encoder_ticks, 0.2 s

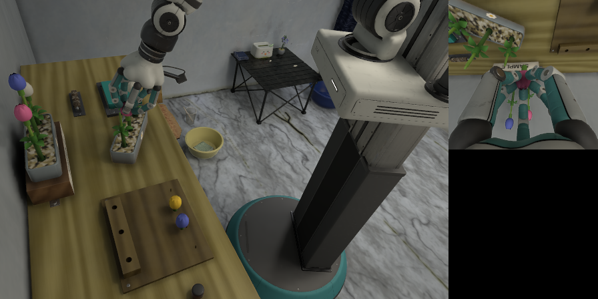R joints -11 36 108 1 12 -46, 664 116 233, 40 8 -91, 51 81 29, 21, tips 0 -19 146, 19 -7 146, 11 14 146, -11 15 146, -18 -6 146. Torso joints 860. Camera 480 760 718, -9 -72 -69, -99 1 12
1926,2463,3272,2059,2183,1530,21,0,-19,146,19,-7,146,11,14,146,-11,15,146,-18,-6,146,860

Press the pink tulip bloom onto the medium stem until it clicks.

1959,2477,3234,2038,2207,1551,6,0,-8,140,5,-2,138,3,3,138,-2,0,136,-4,-1,138,860
